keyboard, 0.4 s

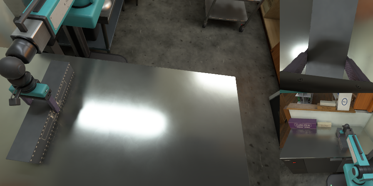R -404 734 292, -2 99 -12, -99 0 14, 89. Camera 778, 2 89 45, 100 -2 0

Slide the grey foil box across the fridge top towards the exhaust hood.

> d57 f1 w2 x3
